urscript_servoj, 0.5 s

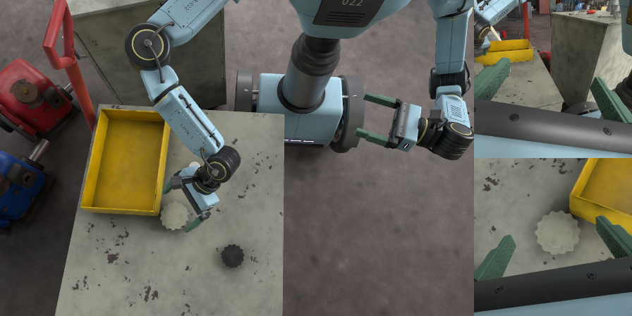R joints 84 46 -108 90 42 -80 -68, 560 -393 85, 40 -56 -72, -81 -59 1, 110. L joints 19 25 -15 112 115 -85 111, 325 65 232, -31 -95 -7, -93 32 -20, 110. Torso joints 86. Camera 712 -242 977, -32 0 -95, -5 100 2
servoj([1.4701, 0.8029, -1.8912, 1.5686, 0.7326, -1.3996, -1.1907]) # right
rq_move(0) # right
servoj([0.3323, 0.4321, -0.2688, 1.9589, 2.0137, -1.4827, 1.9299]) # left
rq_move(0) # left
set_torso([0.086])

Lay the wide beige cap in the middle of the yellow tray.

servoj([1.4049, 0.7009, -1.8627, 1.3921, 0.7754, -1.4609, -1.0826]) # right
